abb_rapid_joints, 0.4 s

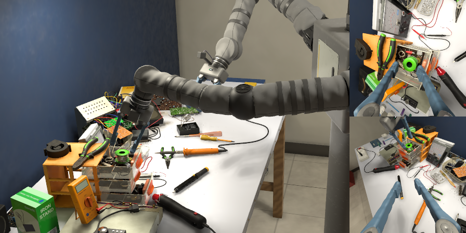R joints -33 125 9 134 13 -16 -80, 502 -225 245, 61 47 -64, 62 -79 0, 40. L joints 83 -4 -78 42 -141 86 -81, 760 -51 205, 40 -10 -91, -89 20 -41, 54. Camera 671 1521 1009, -5 -91 -42, -99 8 -6
T_ROB_R: MoveAbsJ [-33.3,124.9,9.4,134.2,13.2,-16.3,-80.2], vmax, fine, tool0;
T_ROB_R: g_MoveTo 40.0;
T_ROB_L: MoveAbsJ [83.4,-3.7,-78.2,41.9,-140.9,85.7,-81.4], vmax, fine, tool0;
T_ROB_L: g_MoveTo 54.4;

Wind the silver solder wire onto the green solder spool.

T_ROB_R: MoveAbsJ [-33.3,124.9,9.4,134.2,13.3,-16.4,-80.2], vmax, fine, tool0;
T_ROB_L: MoveAbsJ [86.5,7.8,-78.5,66.0,-140.3,95.2,-72.8], vmax, fine, tool0;
